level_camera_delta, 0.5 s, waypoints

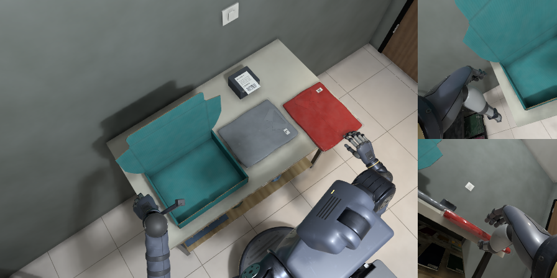R 543 1488 645, -50 43 75, -24 -90 35, 50, tips 15 15 125, 21 79 126, 4 80 125, -12 80 122, -28 82 109. L -281 1243 284, 0 100 0, 61 0 -79, 96, tips 15 12 123, 21 -106 124, 4 -106 125, -13 -107 122, -28 -104 102. Base. Camera 2336, -6 91 41, 100 6 0

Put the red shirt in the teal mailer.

R476512535504500502481t501509499i500493499m500494500r500495500l500495500 L500500500 B500500500
